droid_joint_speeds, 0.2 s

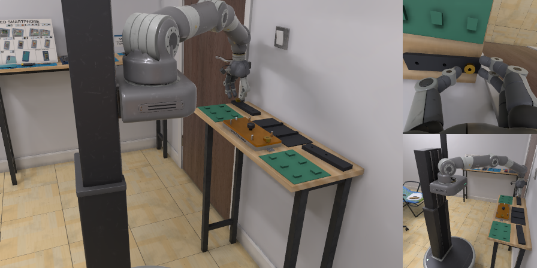R joints -46 80 7 34 -29 71 -68, 594 583 900, 9 5 -99, -16 99 4, 37, tips 0 -31 176, 30 28 178, 0 30 177, -30 123 158. Torso joints 885. Base. Camera -132 -935 1427, 31 86 -40, 95 -32 3

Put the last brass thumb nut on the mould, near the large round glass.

[-0.01, 0.10, 0.00, -0.07, 0.01, -0.04, 0.02, 0.81, 0.000, 0.011, -0.003, 0.000, -0.009, 0.001, 0.000, -0.012, -0.001, 0.000, 0.001, 0.003, 0.000, 0.000, 0.000, 0.00]
